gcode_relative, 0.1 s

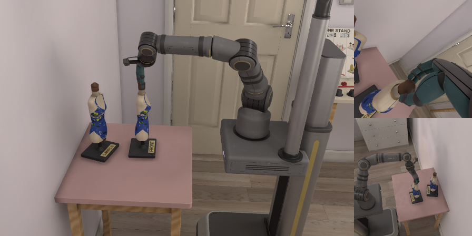R 504 9 1045, 0 1 -100, 25 -97 -1, 34, tips 13 16 105, 20 61 105, 6 62 106. Base. Camera 343 1286 1627, 1 -87 -50, -100 -3 3

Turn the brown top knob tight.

G91 G1 X-0.4 Y0.1 Z-0.2 A0.0 B0.0 C10.4 S34.3
